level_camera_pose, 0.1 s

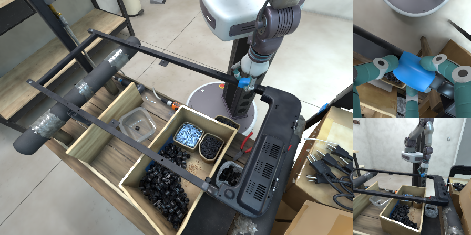R 180 466 388, -2 99 14, 85 10 -52, 29, tips 0 -23 118, 15 8 121, -20 12 123. Camera 659, -10 87 49, 99 11 0
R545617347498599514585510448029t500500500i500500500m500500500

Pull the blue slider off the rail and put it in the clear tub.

R544618346498599513585508448024t500508499i467481469m538478466
